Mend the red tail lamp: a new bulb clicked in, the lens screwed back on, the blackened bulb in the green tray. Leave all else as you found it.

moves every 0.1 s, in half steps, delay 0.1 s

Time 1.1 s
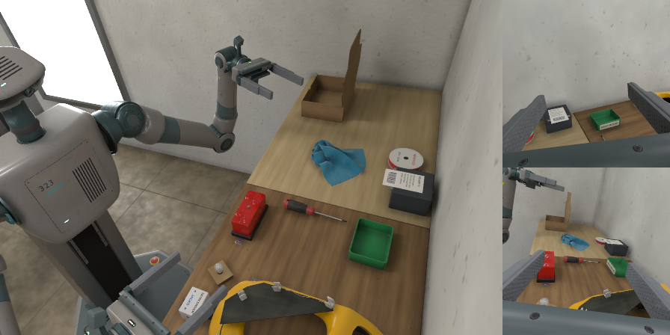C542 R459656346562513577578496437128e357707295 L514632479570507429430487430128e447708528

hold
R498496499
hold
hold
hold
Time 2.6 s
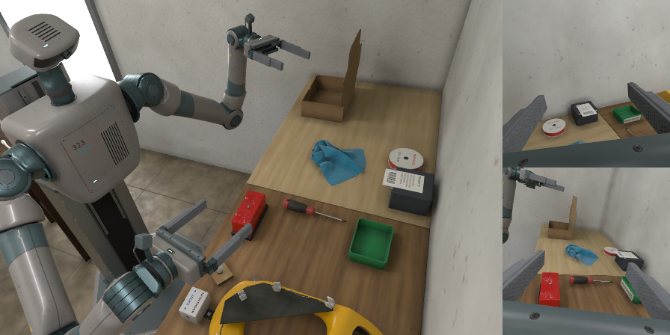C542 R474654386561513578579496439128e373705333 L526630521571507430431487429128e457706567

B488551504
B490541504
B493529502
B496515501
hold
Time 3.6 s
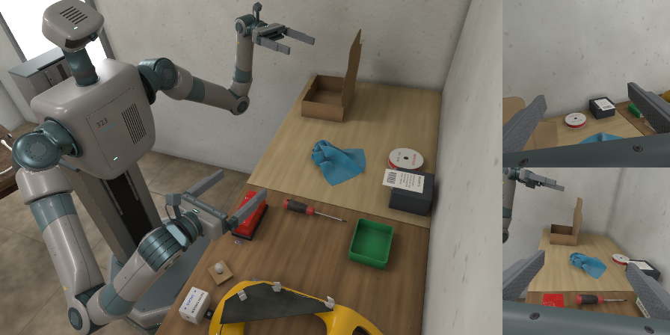C542 R481654406560513579580496440128e380705352 L532629541572507431432487428128e462706587

hold
hold
R490486479505510509494 L503502472503498504495
R483474463508522520489 L509508446507496508488
R476464446510532529500 L516514410512494512500
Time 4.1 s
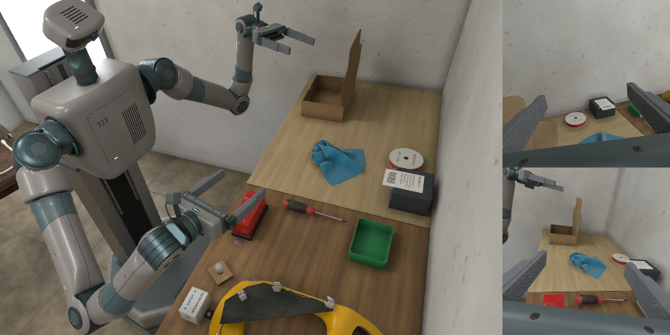C542 R480653404562514577578500437117e378704350 L532630538572509431433486427116e463706587

R473462438513536533494 L519518385515492514492
R472460435513536533500 L521524368517492515500
R472460435513536533494 L520528360518490518493e561438499
R470460434513536533500 L516532359518490518500e571430488
R470460434512536535495 L511536360518490518492e579426475
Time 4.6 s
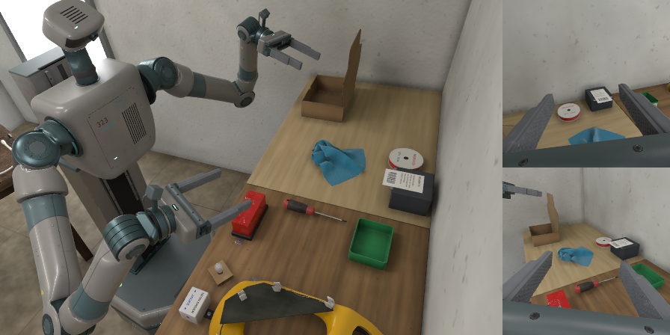C542 R475646392575524562558521421105e371694340 L537635514574524438439487422101e472695588

R467460435514536536500 L506542362518490518500e584432457
R467460435514536536494 L501546362518490518493e589442432
R467460435513536533500 L496552364518492518500e588458403
R467462435513536533494 L490558366518492518493
R467462435513538533500 L483564367518492518500e574476378
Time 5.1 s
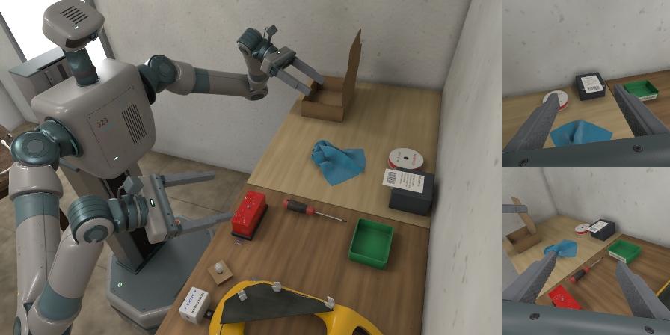C542 R469639379581538545531539413088e366680330 L538645488574540447445490417079e489685575

R467462435512538535495 L477568370516492517493e563462395
R465462436512538535500 L469574378516492517500e555450416
R464462438512536535494 L463580386516492517494e550442426
R464460438514536536500 L456586391516492517500e546444429
R464462438514536536494 L452590394514492516494e542444425
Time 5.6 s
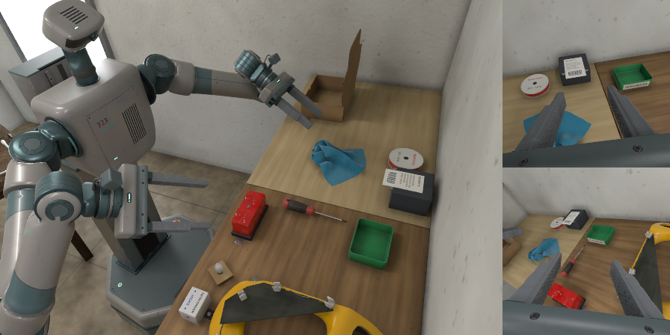C542 R463632367579554529498550413077e365663325 L533659463572554456452494413066e500676557

R464460438512536535500 L448594397514492516500e539444417
R463462439512536535495 L447596400514494516494e534448412
R463462439512536535500e501412489 L446596402514494516500e531448406
R463462439512536535494e490406488 L447596405514494516496e525448399
R463460439513538533500e480400490 L449588410513494513500e521450399
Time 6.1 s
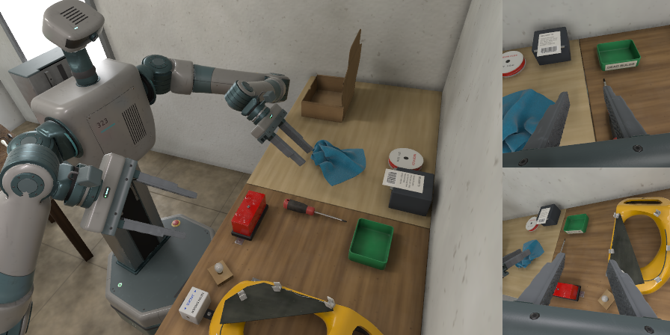C542 R457625354570570517466553422060e365646322 L524678443568565466457497410050e507666539

R462462446511534532500e481404493 L454578422512494512500e515454407
R470472461507526521500e486432497 L466552447e509464436
L480528472e504478464
R492492494502506505500 Le502490487
hold
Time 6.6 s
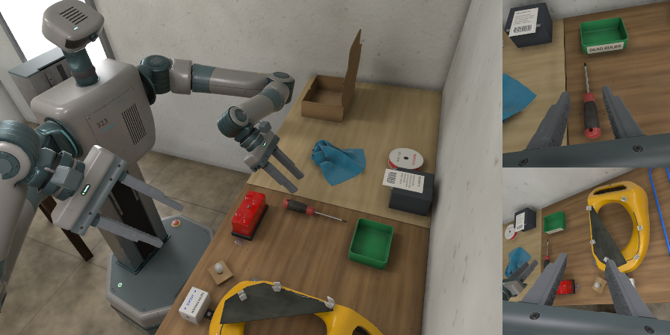C542 R452620346561578510447550432060e362634321 L518688433565570472460500408050e509659527

L499500502
hold
L502502501500500500497
L516516495e502490505
L535536488e502490510
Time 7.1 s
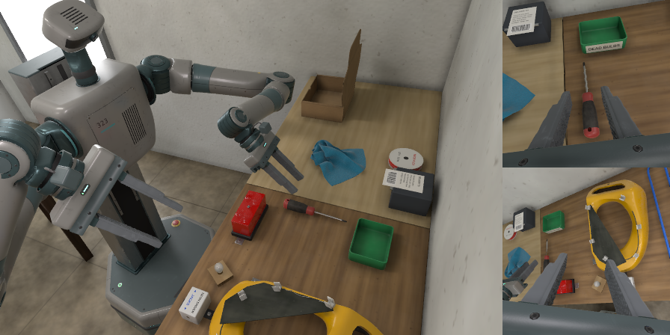C542 R452620346561579510446550432060e362633321 L518689432565570471460500409047e509659527

L556560481e500502513
L571578475501502503495
L579588472
L577588471
L568582475
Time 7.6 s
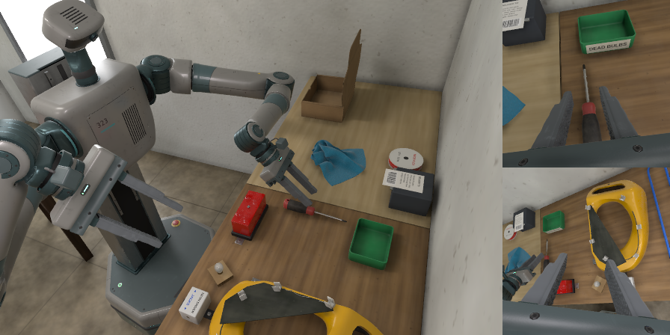C542 R452620346561579510446550432060e362633321 L531703427564572472459500409042e508662529

L553574479
L538560485
L524548492
L513528497
hold
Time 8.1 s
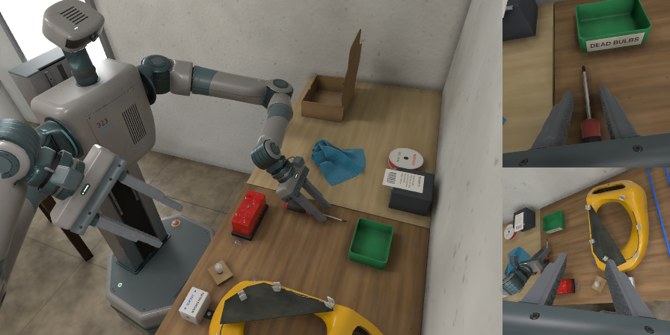C542 R452620346561579510446550432060e362633321 L539715424564571471459500409042e507668528

hold
hold
L499498502500500500460
L499498502500500500460
L499498502500500500467
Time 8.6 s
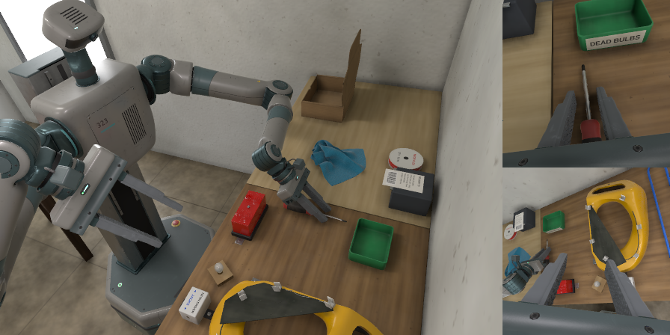C542 R452620346561579510446550432060e362633321 L539716424564571471459500409005e507668528

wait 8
L498496504
hold
hold
hold
R506498510e506498501 L499470502
R515500519e508492502 L499440502
R523502529e510486503 L498400499498498499500
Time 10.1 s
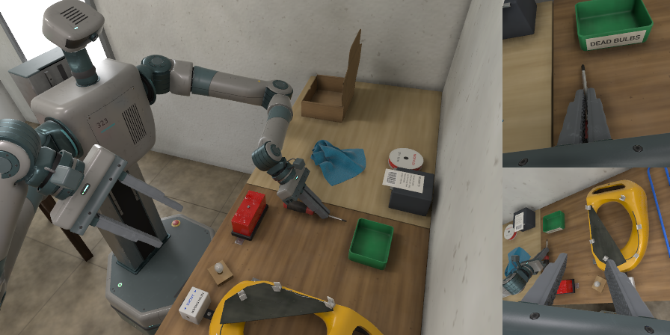C542 R453620347561579510446550432060e362633321 L539714424564571471459500409005e507666528

R528504534e515484505 L495378497498496504500e516434481
R532504538498500499500 L486362484495490511500
R536504540 L476362468490482520500
R539508544 L459376447485472530500
R540506545 L446394429480464541500
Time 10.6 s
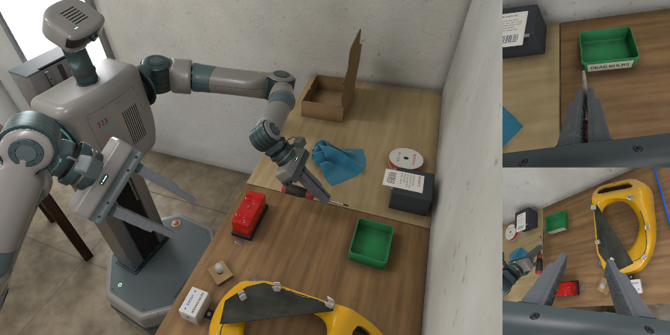C542 R459621353561579510446550432060e367630322 L537691421561574472465495407005e510654521

R540508545 L436416417477458547500
R540506545 L432432413475454550500
R540506545 L428442411473454551500e476474386
R540504545 L428446411473452551500e476460399
R540506546 L429448409473454551500e475456410
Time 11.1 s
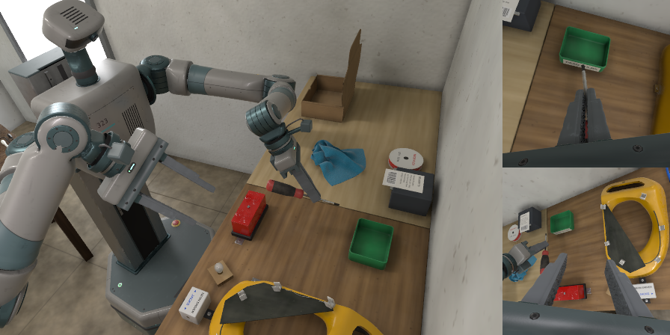C542 R467623361561579510446550432060e376630325 L525676405543587475497473404005e506647499

R538506545 L430446407472454553500
R537504543 L430446407472454553500
R534504539 L430446407472452553500
R531504536 L432448408473454551500
R527504531 L437452415475458546500
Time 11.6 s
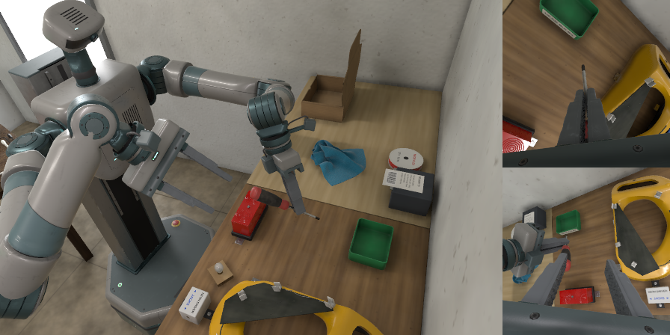C542 R474625369561579510446550432060e383629328 L512666386520593468538463415005e500642482

R517502524 L454464439481470533500
L474478467
hold
hold
hold
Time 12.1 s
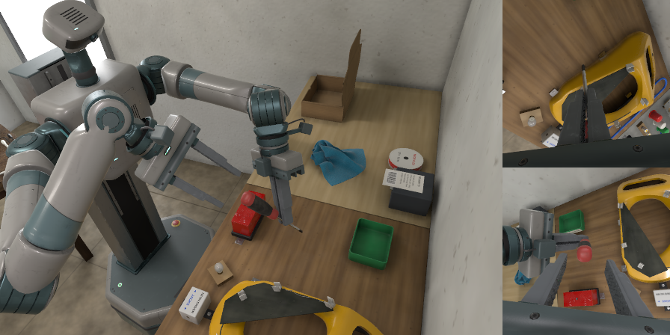C542 R477625372561579510446550432060e386629329 L505661377509592462558464427005e497641476

hold
hold
hold
R500496504 L498496504
R499494506
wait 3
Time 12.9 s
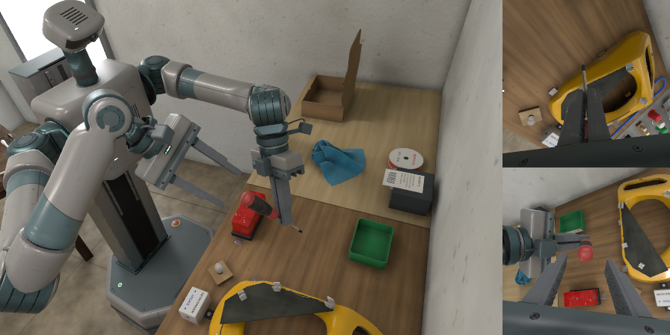C542 R477625372561579510447550432060e386629329 L505661376509592462558464427005e497641476

R498498504
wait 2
R513518506500502500497
R530538508500502500495
R544558510
R552566512500500500497
R555568511
